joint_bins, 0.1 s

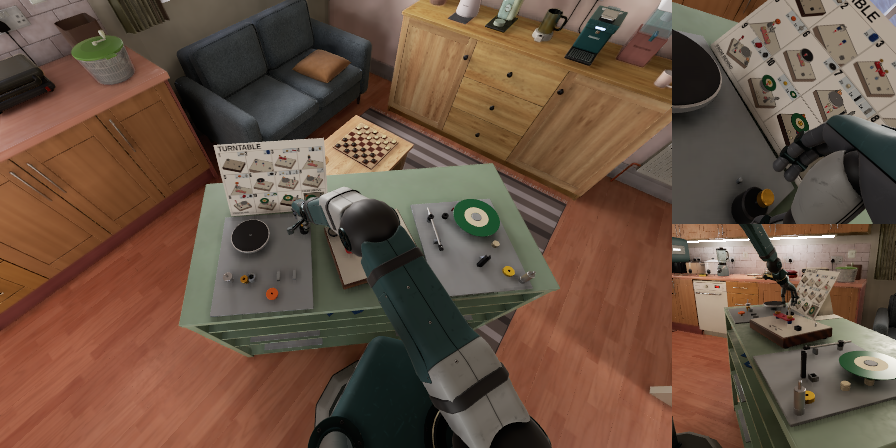R joints -59 74 69 1 0, 400 606 79, 0 0 -100, 51 86 0, 46, tips 15 16 124, 24 77 125, 6 77 125. Torso joints 845. Base. Head 32 58. Camera -2 210 943, 45 28 -85, 53 -85 0

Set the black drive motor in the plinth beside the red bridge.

128 132 125 127 128 122 128 128 128 128 128 128 128 128 128 128 128 128 128 128 128
